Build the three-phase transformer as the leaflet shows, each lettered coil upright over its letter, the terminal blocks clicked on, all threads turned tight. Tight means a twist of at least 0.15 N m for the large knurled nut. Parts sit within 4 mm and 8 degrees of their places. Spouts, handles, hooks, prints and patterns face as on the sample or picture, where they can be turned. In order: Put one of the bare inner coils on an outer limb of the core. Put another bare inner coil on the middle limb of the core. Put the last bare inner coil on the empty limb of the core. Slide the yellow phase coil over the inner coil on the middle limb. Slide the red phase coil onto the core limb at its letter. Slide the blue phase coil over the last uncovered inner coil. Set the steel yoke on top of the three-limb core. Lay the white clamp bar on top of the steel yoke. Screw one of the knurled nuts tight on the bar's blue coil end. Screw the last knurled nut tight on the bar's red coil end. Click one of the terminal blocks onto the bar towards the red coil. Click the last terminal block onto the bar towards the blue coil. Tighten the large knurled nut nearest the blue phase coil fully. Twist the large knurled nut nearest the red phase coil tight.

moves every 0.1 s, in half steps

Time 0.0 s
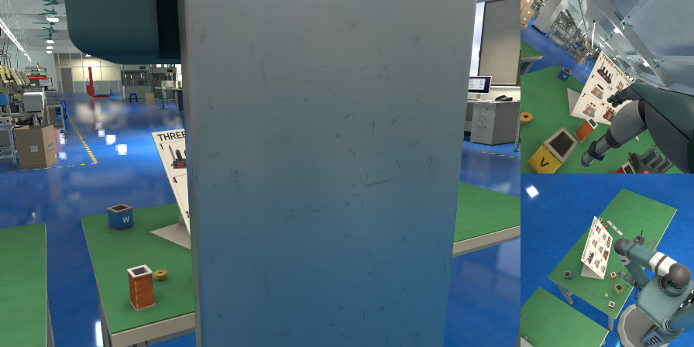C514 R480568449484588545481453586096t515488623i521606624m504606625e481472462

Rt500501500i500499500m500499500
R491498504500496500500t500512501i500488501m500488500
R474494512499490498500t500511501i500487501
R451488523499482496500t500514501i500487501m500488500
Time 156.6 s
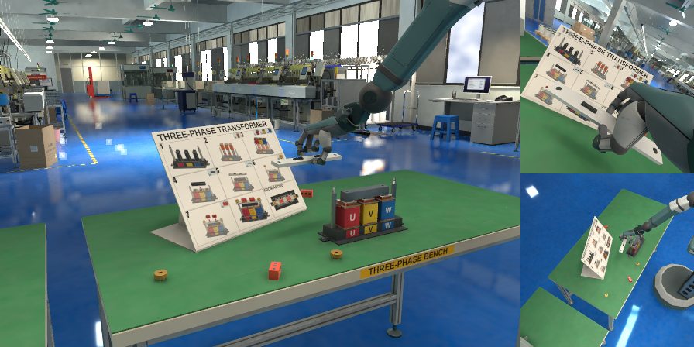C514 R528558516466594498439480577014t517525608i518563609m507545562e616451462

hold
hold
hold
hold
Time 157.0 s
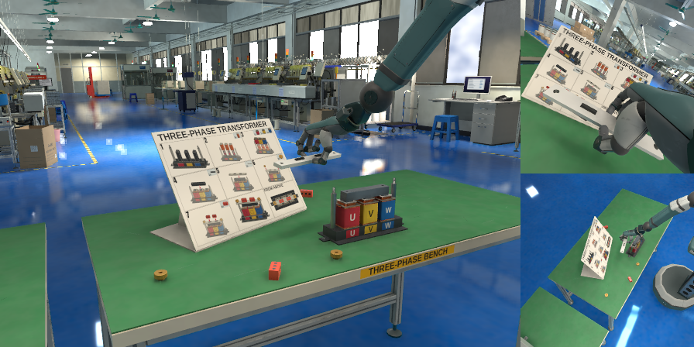C514 R529558516466594498439480577015t516525607i517563609m507545562e616451462

hold
hold
hold
hold
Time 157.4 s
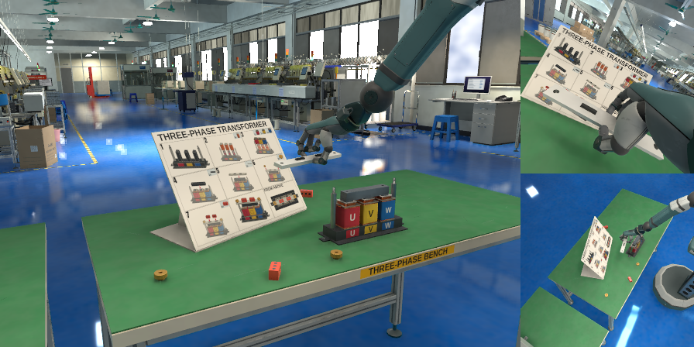C514 R529558516466594498439480577015t516525607i517563609m507545562e616451462

R516498502498502500500t500504497
R533500506495506497500
R559500511491510494500
R577502513487514493500
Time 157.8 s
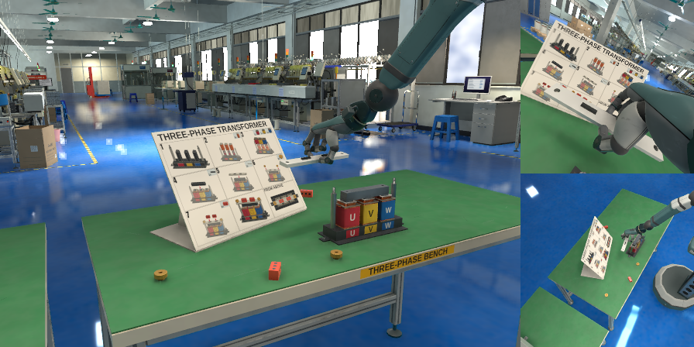C514 R535558517468595497442484580015t516525607i517563609m507545562e619449462

R590506511486518490500
R596512510484518490500
R597520508484518490500
R592530505484518490500
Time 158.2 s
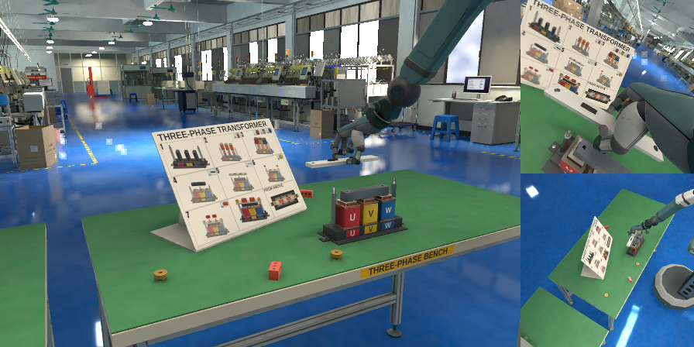C514 R554561518473596490452496588015t516525607i517563609m507545562e626444463

R576540501487516493500
R556546500491510494500
R533540500495506497500
R516530502
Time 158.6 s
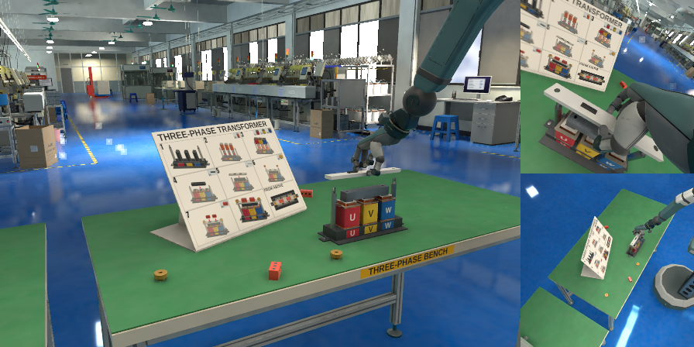C514 R566568518476596486459503591015t516525607i517563609m507545562e628445466

R506516501
hold
hold
hold
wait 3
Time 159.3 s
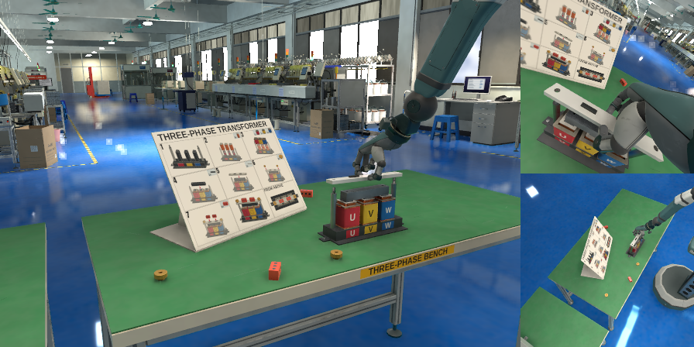C514 R567571518476596486460504592015t516525607i517563609m507545562e627446467

R500504498502498499500
R500508498502496499500
R500512498502496499500
R500514500
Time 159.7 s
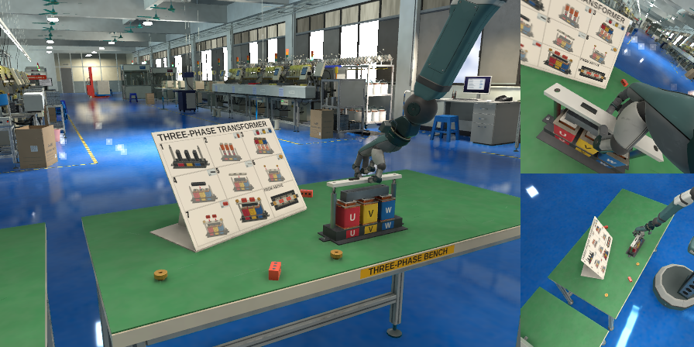C514 R567573518478597487458503591015t516525607i517563609m507545562e626447468

R502516500
R502516500
R500516500
R500514500
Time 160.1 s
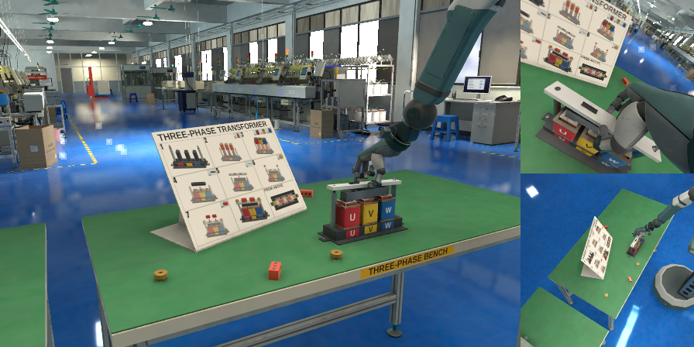C514 R567577518477596487458503591015t516525607i517563609m507545562e625449469

hold
R502502499
R502500499
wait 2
Rt500503499i502490496
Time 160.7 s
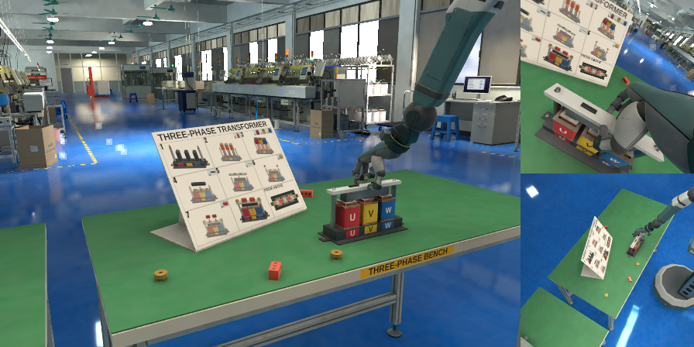C514 R567578518477597487458503591015t516525607i517563609m507545562e624450470

R500498498t500501500i501497499
Rt500499500i500501500
R500494498t499496500i499503499
R500484500t499494499i499505499
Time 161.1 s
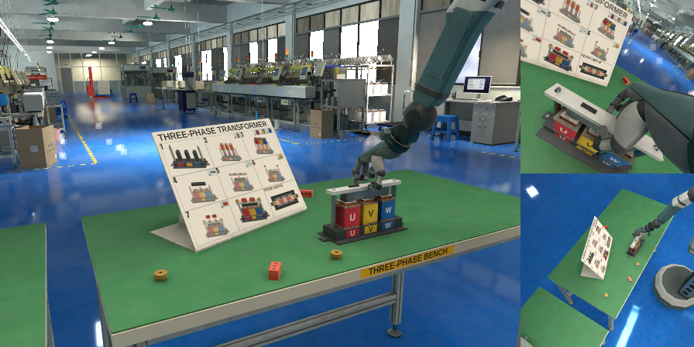C514 R567577518478597487458503591017t516523608i517565609m507545562e624449470

R500470500502500500500t498490500i498513498m500499505
R494454492507496504500t500496499i499510499m500498507
R486444482513490507500t501500499m500498508
R480452472518486511500i500501500m500500506
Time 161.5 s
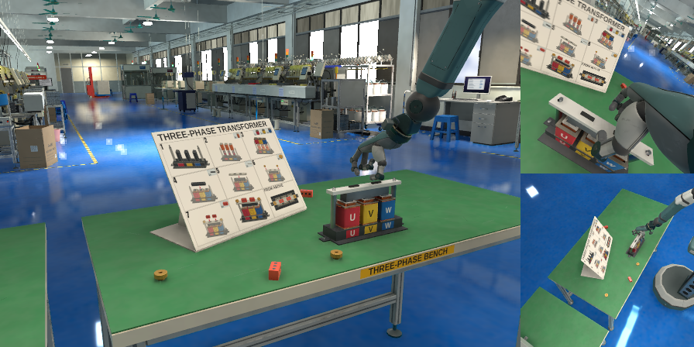C514 R566570517476596489456499590029t515516607i516576608m507543568e627444465

R477470467521484514500i500499500m500501505
R476486465521484514500
R478494465519486513500
R485498471514490510500
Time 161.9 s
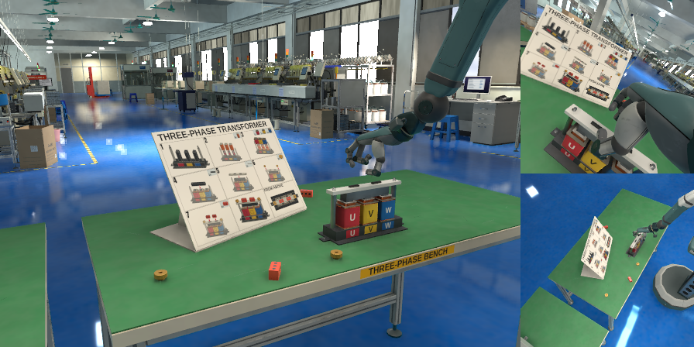C514 R562564511468595500447482583027t516518606i516576608m506544574e627443462

R490500481511492507500
R494500490
hold
hold
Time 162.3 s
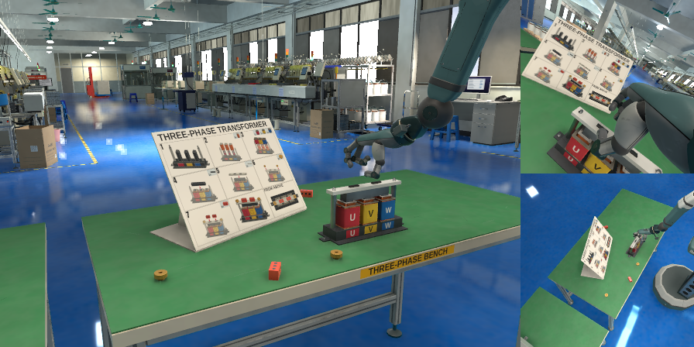C514 R560564508464593505445475579027t516518606i516575608m506544574e625443461

hold
Rt500500501i500501502m500500501
Rt501496508i500507510m499500512
Rt502486516i501519516m498514535
Rt499476516i505525514m499537547
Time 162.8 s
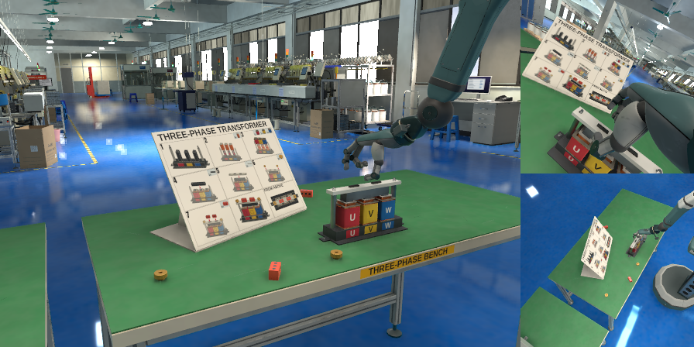C514 R560564508464593505445475579045t518510619i516590622m505548599e625443461

Rt499475508i506518506m501558537
Ri506507501m502549517
Rt499493499i504503499m501529502
Rt499497499m500511499
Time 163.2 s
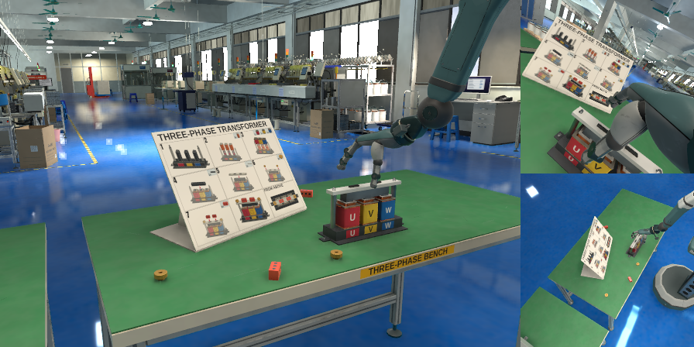C514 R560564508464593505445475579096t516489623i523601626m506604625e625443461

Rt499498500
R497500497t499512501i501495500m500492500
R487500486501494496500t500517501i500490500m500488500
R476500471501486488500m500488500
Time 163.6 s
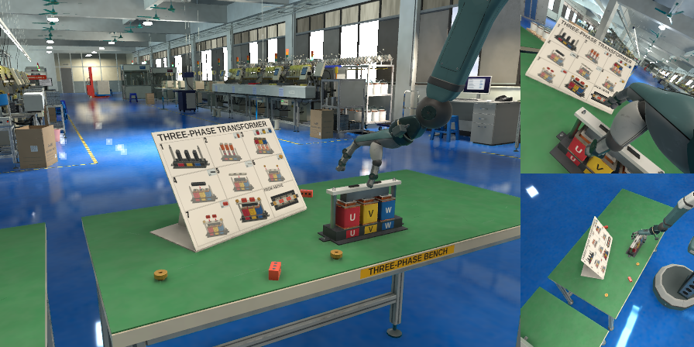C514 R558565506466594504442476578079t515501624i524593627m506596625e625443461

R464502454503478482500t500512500m500488500
R457506442501472480500i500494499m500488500
R455512435502470478500t500507500i500490499m500489500
R456520431502468478500t500505500i500490500m500495500
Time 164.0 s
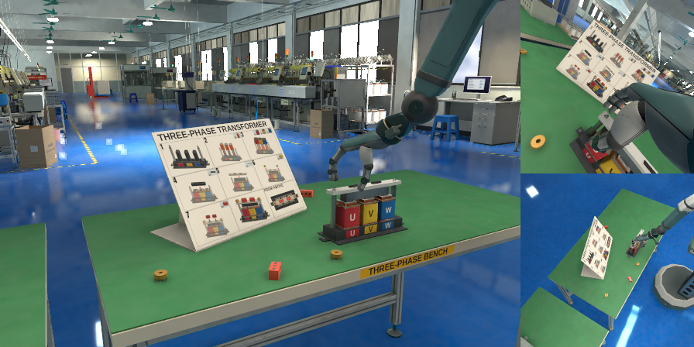C514 R551566496478598500427484567060t515510624i523587625m506584625e622443456

R458530429503468478500t500503500i500495500m500496500
R463544429503468478500i500499500m500499500
R468564432503470480500t500507500i500497500m500496500
R472578439502474484500t500503500i500498500m500498500
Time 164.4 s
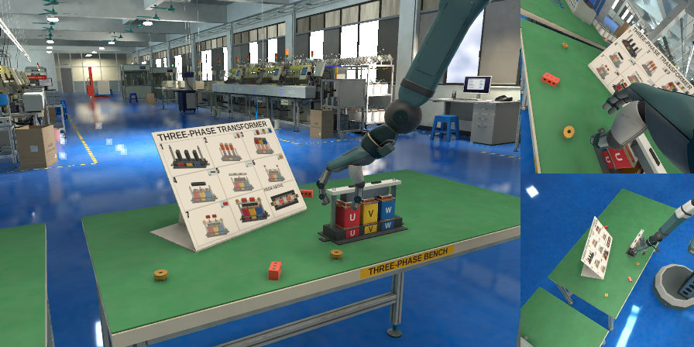C514 R544577481495600500411496546050t515516624i523580625m506580625e614448452

R480584456501482488500t500499500i500499500m501500500
R488578472500490494500
R495560486500496498500m500501500
R498538493500498500500
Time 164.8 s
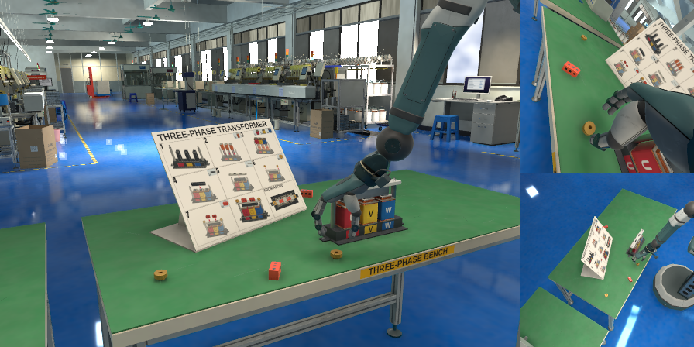C514 R542591476500600500408500540052t515513624i523580625m506580625e604458453

R499518498
hold
hold
hold
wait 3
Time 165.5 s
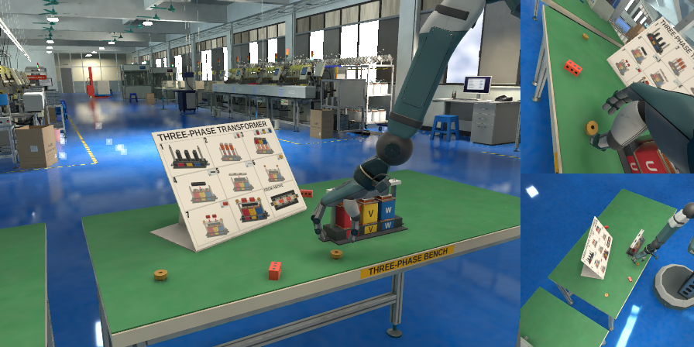C514 R542593476500600500408500540052t515513624i523580625m506580625e603460453

R502512500t500505500i500495500m500495500
R502524500
R502536500t500505500i500495500m500495500
R500540500t500504500i500495500m500495500
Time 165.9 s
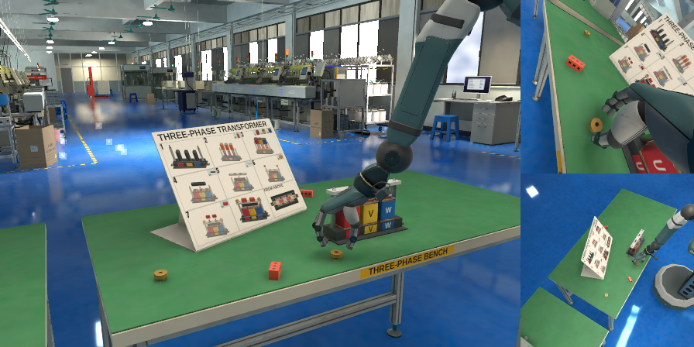C514 R542598476500600500408500540042t515518624i523575625m506575625e601463454

R500536500t500504500i500495500m500495500
R500526500t500504500i500495500m500495500
R500512500t500504500i500495500m500495500
Rt500504500i500495500m500495500
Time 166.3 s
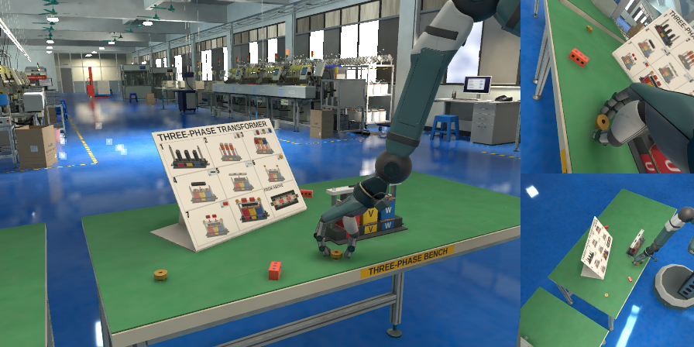C514 R542603476500600500408500540032t515522624i523569625m506569625e599468455

R500500500t500504500i500495500m500495500
Rt500504500i500495500m500495500
Rt500504500i500495500m500495500
Rt500505500i500495500m500495500
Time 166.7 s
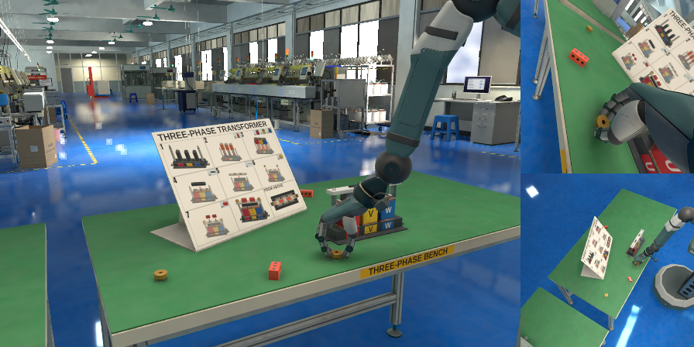C514 R542603476500600500408500540023t515526625i524563626m506563626e599468455

Rt500501500i500499500m500499500
Rt500507499i500498499m500498499
Rt501512497i499496498m500496498
Rt501514496i499494498m500494497
R502496500
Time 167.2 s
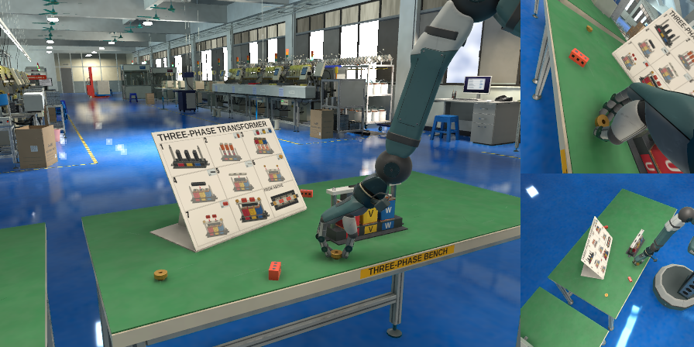C514 R542603476500600500408500540021t516527624i524563625m506563626e599468455

R501482502t501514496i499492498m500492497
R505466505501500502500
R519444515504504507500
R536428528505508512500
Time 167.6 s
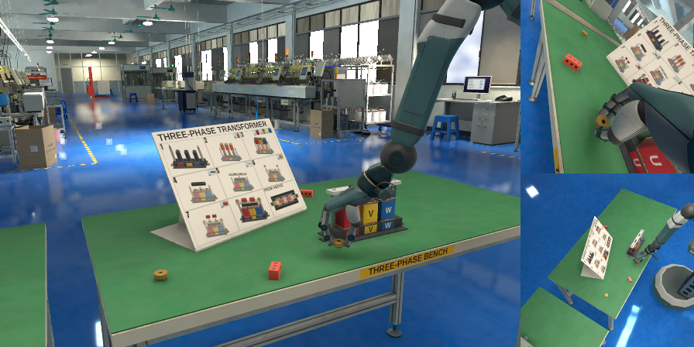C514 R544595478496600502409496541020t516528624i524563625m506563625e602463455

R552420540508512517500
R562422547510516519500
R571424547512516519500
R573426547512516519500
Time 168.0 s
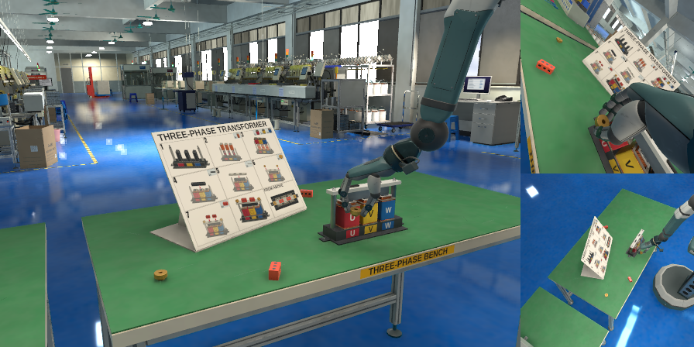C514 R556578487484598510415481550020t516528624i524563625m506563625e614450457

R574428548512518518500
R573434552511520515500
R573440562506522510500
R569446571501522502500
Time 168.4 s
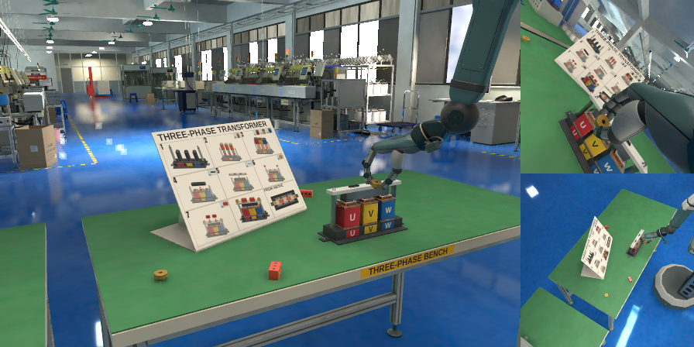C514 R571565498476595518426470560020t516528624i524563625m506562625e626441457

R563458584496524493500
R557472593489524487500
R551486600482524481500
R547498599479522478500
